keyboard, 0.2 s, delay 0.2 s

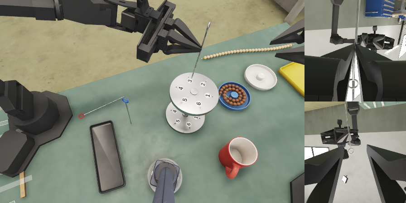R 249 254 262, -98 20 -2, 2 0 -100, 30. L 93 276 283, 91 11 -39, 40 -4 92, 2. Camera 599, 0 88 48, 100 -1 0

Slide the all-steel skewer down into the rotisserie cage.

L> d23 f9 s9 e1 x2
